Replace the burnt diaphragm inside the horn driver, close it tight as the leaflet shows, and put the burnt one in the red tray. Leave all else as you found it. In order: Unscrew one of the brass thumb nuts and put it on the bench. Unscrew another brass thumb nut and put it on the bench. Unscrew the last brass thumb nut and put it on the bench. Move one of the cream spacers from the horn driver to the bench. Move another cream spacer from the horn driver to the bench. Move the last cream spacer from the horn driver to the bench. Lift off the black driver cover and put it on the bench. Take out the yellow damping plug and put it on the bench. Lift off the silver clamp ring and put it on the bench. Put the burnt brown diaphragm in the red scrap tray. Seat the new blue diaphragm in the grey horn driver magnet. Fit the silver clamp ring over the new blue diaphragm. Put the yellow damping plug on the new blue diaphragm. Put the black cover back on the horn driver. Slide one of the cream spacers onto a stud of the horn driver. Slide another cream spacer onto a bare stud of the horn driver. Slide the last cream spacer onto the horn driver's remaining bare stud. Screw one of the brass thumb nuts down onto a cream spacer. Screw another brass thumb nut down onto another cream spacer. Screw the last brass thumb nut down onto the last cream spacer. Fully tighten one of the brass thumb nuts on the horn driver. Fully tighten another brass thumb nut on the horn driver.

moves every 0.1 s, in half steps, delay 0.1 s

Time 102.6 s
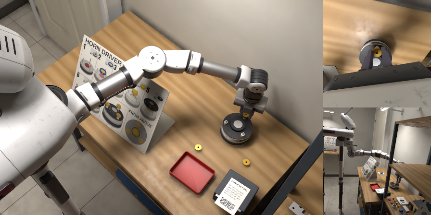C559 R577829440500600500598500482023e489753448

R502498501501376498500
R502498501501402498500
R502498501501448498500
hold
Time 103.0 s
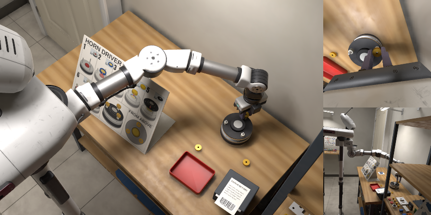C559 R577828440499600500584501554023e489752447

hold
hold
R502498501501500498510
hold
hold
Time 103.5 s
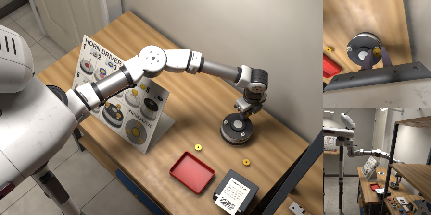C559 R577828440499600500583501556023e489751447

hold
hold
hold
R499502502500526500500
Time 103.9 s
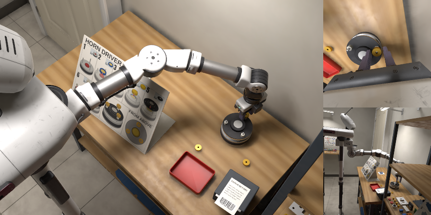C559 R577828440500600500583500556033e489751447

R500502500500572500500
R498500499499608502500
R498500499499622502500
R499500502501622503500
